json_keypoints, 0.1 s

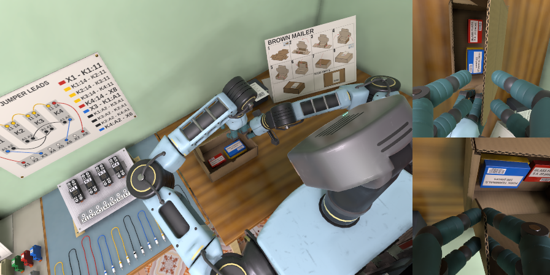R 496 -110 137, 61 20 -77, -16 98 13, 0, tips 19 -6 130, 19 7 131, -19 7 131, -19 -6 131. L 453 -10 267, 34 1 -94, 94 1 34, 20, tips 19 18 131, 19 -18 131, -19 -18 131, -19 18 131. Base. Camera 3 222 888, 59 -18 -79, -50 -85 -18
{"right": {"points": [423.3, -133.7, 228.9, 497.6, -119.7, 135.3, 494.5, -100.1, 137.9], "thumb": [18.8, -5.7, 129.7], "index": [18.6, 7.4, 130.7], "middle": [-18.6, 7.0, 130.6], "ring": [-18.6, -6.4, 130.5]}, "left": {"points": [412.6, -11.0, 380.2, 472.3, -10.1, 274.2, 434.5, -10.5, 260.5], "thumb": [18.7, 18.4, 130.5], "index": [18.6, -18.0, 130.7], "middle": [-18.6, -18.1, 130.8], "ring": [-18.6, 18.5, 130.7]}, "base": [0.0, 0.0, 0.000]}

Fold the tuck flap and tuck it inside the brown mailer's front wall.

{"right": {"points": [423.0, -133.9, 228.5, 497.8, -119.6, 135.2, 494.6, -100.1, 137.8], "thumb": [18.8, 8.4, 122.7], "index": [18.6, -16.7, 116.1], "middle": [-18.6, -20.8, 111.7], "ring": [-18.6, 10.8, 121.5]}, "left": {"points": [415.4, -8.2, 371.7, 471.2, -9.2, 264.3, 440.8, -8.5, 253.3], "thumb": [18.7, 14.4, 130.5], "index": [18.6, -14.0, 130.7], "middle": [-18.6, -14.1, 130.8], "ring": [-18.6, 14.5, 130.7]}}
